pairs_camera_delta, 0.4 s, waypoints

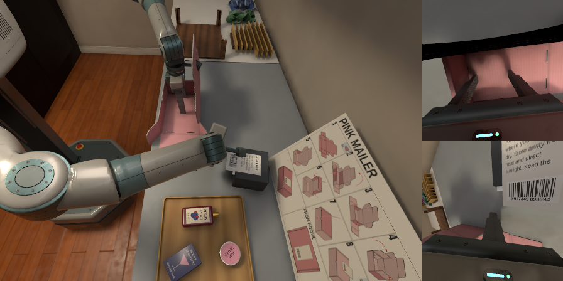R 18 2 766, 7 -7 99, -35 93 9, 0. L -124 -167 902, 4 58 82, 4 82 -58, 88. Base. Camera 660, 6 -58 -81

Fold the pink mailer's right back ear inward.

R: position x=-62 y=+10 z=-4 rotation rx=-0.4 ry=+1.9 rz=-7.8 grip=+1 | L: position x=-1 y=+4 z=+8 rotation rx=+0.1 ry=+0.1 rz=-0.1 grip=+1 | base forward=+0 left=+0 turn_left=+0.0
